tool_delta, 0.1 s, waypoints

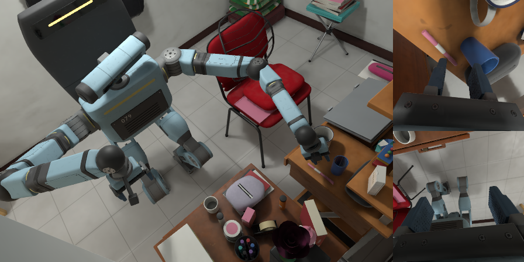R -367 773 369, 0 100 0, -79 0 -61, 94. L 293 1092 566, 41 91 -10, 91 -42 -2, 40. Camera 1191, -17 80 57, 98 21 0

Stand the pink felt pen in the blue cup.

R501500500 L506474520530505434492
